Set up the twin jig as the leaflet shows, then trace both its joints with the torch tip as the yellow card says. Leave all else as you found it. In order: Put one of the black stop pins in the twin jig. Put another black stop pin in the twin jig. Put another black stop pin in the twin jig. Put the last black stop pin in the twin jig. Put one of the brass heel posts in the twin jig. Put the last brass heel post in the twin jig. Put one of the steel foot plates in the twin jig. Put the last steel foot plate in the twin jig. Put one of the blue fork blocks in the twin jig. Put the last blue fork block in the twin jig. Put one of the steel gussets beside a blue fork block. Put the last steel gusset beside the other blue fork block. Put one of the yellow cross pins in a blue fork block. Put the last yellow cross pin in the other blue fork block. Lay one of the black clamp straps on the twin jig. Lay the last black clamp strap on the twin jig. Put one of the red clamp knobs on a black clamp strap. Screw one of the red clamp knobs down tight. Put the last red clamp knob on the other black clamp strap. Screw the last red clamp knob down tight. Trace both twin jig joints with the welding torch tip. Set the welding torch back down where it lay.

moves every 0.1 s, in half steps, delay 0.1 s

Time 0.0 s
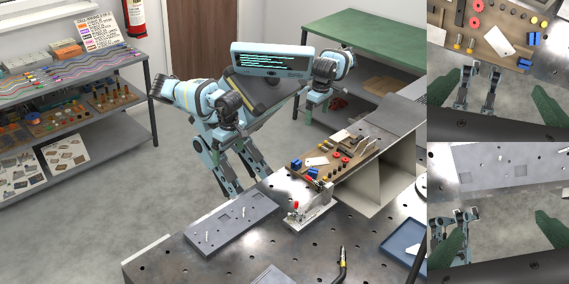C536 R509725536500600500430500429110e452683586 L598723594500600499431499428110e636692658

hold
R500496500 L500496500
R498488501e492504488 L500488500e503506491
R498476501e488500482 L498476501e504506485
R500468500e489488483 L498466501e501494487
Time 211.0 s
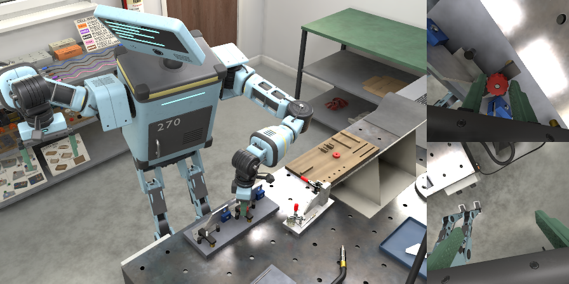C536 R387676473500600500412500453110e342642533 L523766512500600499492499400035e574705570

L500500500500436500500
hold
hold
L500500500500500500465
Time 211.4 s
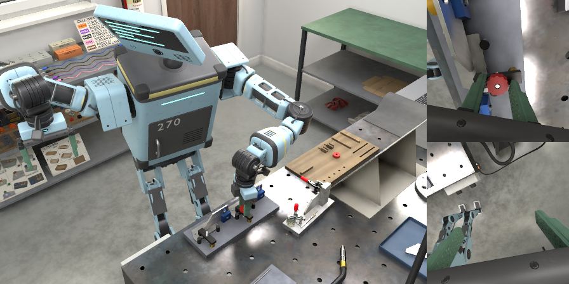C536 R387676474500600500412500453110e342642533 L523766512500600500530499405035e573707571

hold
hold
hold
L500500500500508500500
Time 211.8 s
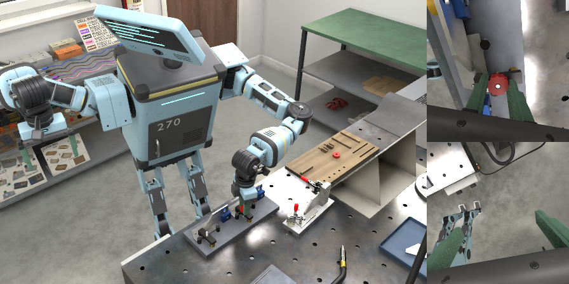C536 R387676474500600500412500453110e342642533 L523766513500600500530500405029e573707571

L500500500500544500500
L500500500500582500500
L500500500500598500500e503484498
L502500499500602500500
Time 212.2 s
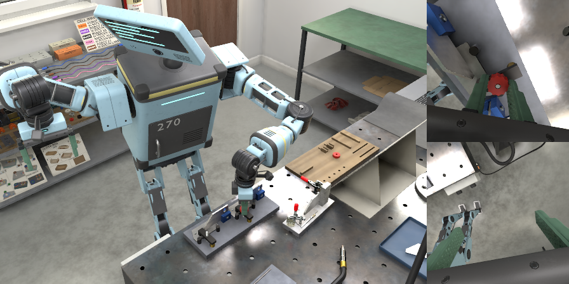C536 R387676474500600500412500453110e342642533 L523766513500600500480500402029e574705570

L502500499500604500500
L502500499500602500500
L500500500500602500500e501486497
L500500500500602500500
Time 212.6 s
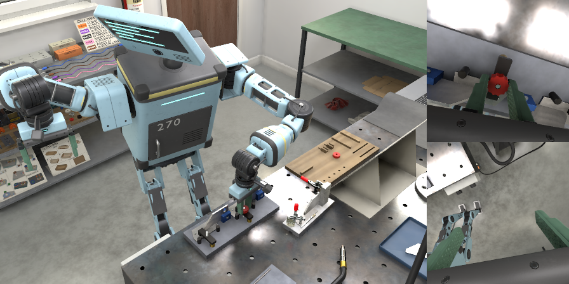C536 R387676474500600500412500453110e342642533 L523766513500600500422500437029e574704570

L500500500500604500500
L502500499500602500500e501488497
L502500499500602500500
L500500500500604500500
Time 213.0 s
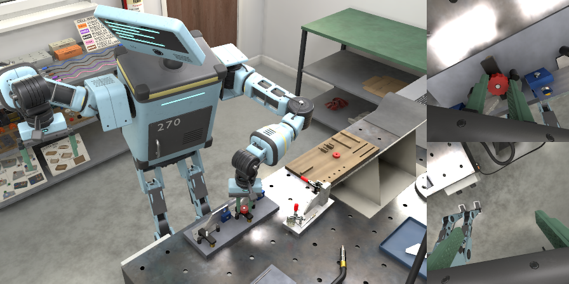C536 R387676474500600500412500453110e342642533 L523766513500600499400500510029e574701570

L500500500500604500500e499490498
L500500500500602500500
L500500500500602500500
L500500500500602500500e501490497
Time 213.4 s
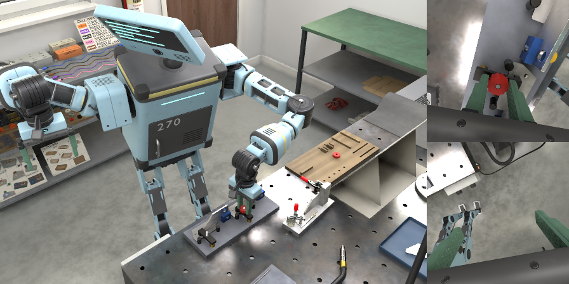C536 R387676474500600500412500453110e342642533 L523766513500600499436501577029e574699569

L500500500500602500500
L500500500500602500500
L500500500500604500500
L500500500500604500500e499490498
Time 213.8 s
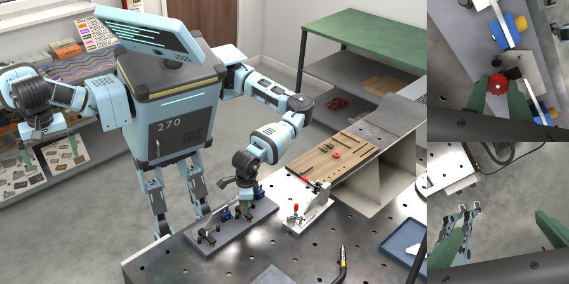C536 R387676473500600500412500453110e342642533 L523766512500600499509501600029e574698569

L500500500500602500500
L500500500500602500500
L500500500500604500500e499492498
L500500500500606500500
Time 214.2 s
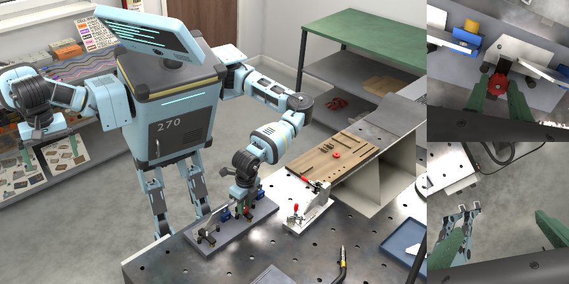C536 R387676473500600500412500453110e342642533 L523766512500600499576500565029e574697569

L500500500500604500500
L500500500500604500500e501492497
L500500500500608500500
L501500502500602500500
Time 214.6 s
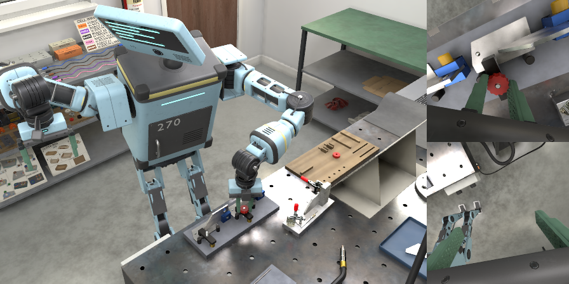C536 R387677473500600500412500453110e342642533 L523766512500600499600500495030e574695568

L501500502500564500500
L500500500500524500500
hold
hold
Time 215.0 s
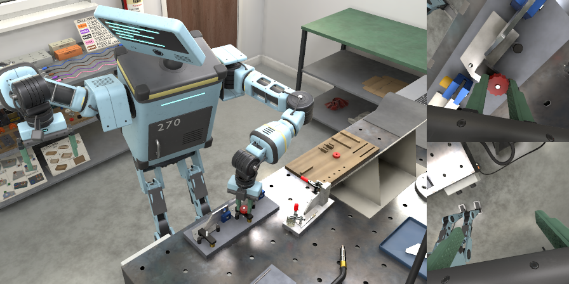C536 R387676474500600500412500453110e342643533 L523766513500600500591500459028e574695568

L500500500500504500511
hold
hold
hold
L500498500
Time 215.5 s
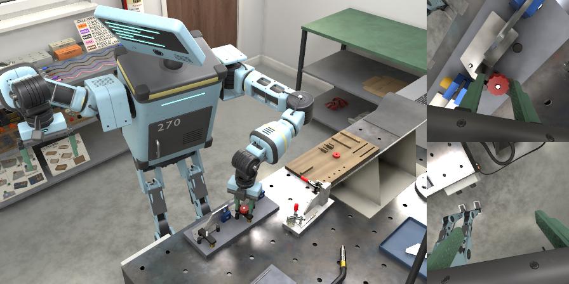C536 R387676473500600500412500453110e342643533 L523766512500600500591500458039e574695568

L500480500
L504460502
L518442512500494500500e517462518
L532438527500484500504
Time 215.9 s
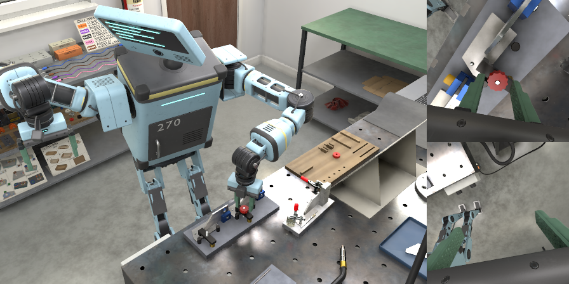C536 R387676473500600500412500453110e342643533 L524761513500600499591499458039e574693569

L556452544500472500500
L574476561501464502500
L585486566500460500500
L586488568500458500500e552488593
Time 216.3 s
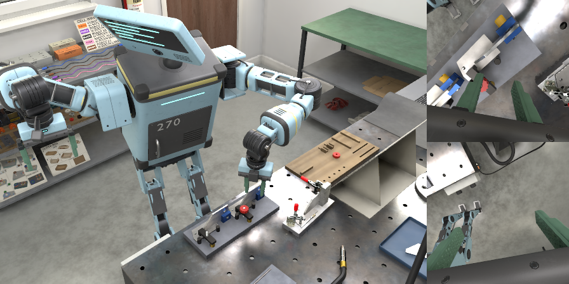C536 R387677473500600500412500453110e342642533 L535751522500600499597500476043e584687581

L583490567500458500500e545488595
L583492567502458499500e537496598
L585494566502460499500e530500598
L586498568501460502500e523502603
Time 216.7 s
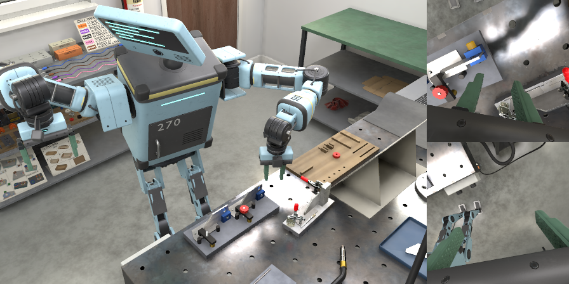C536 R387676474500600500412500453110e342642533 L553749537500600499600500508043e594685602

L584500569501460502500
L582500565500460500500
L582508565502460499500
L584508564502460499500
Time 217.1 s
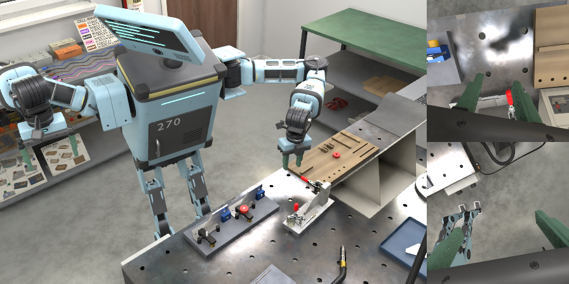C536 R387676474500600500412500453110e342642533 L572749553499600499593501538043e597686625

L585510566502460499500
L584512569500460500500
L583514567500460500500
L583516567502458499500
